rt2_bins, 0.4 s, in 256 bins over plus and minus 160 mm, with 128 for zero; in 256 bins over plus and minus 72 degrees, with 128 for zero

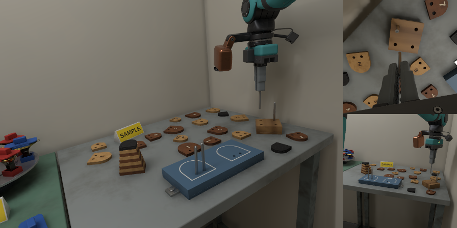R 691 8 138, 0 0 -100, -100 6 0, 4. Camera 93 328 263, 96 -7 -28, -10 -99 -11

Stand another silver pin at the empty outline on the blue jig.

0 69 180 123 128 128 150 255
